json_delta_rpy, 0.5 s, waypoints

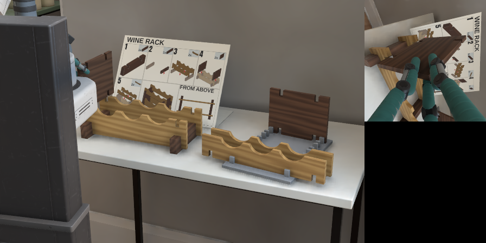R 512 112 231, 80 -16 -58, 59 40 70, 20. Base. Camera -1254 -669 786, 90 23 -36, 24 -97 -1

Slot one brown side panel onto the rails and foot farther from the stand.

{"arm": {"position": {"x": 0.2, "y": -0.5, "z": -11.7}, "rotation": {"roll": -0.1, "pitch": -0.4, "yaw": 0.0}, "grip": 0.00}, "base": {"forward": 0.1, "left": 0.2, "turn_left": 0.0}}
